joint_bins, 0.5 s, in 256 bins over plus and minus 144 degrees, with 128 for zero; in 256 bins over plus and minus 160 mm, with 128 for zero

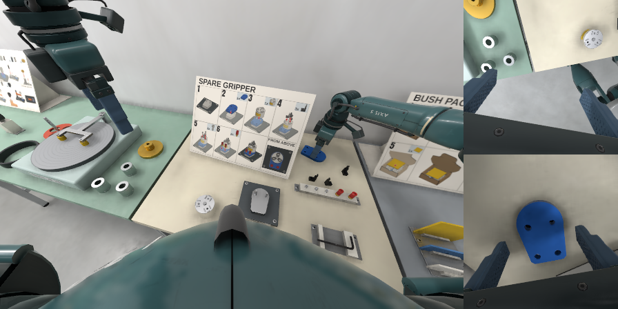R joints 86 47 -102 69 -87 75 -30, 554 -353 890, 1 0 -100, -79 62 0, 88. L joints 123 56 -93 113 -64 106 19, 370 239 1174, 0 2 -100, -65 -76 -1, 110. Torso joints 421. Base. Head 0 48. Camera 108 0 1347, 67 0 -74, 0 -100 0

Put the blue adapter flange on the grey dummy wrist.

126 127 128 127 128 126 128 204 128 128 128 128 128 128 128 255 128 128 128 128 128 128
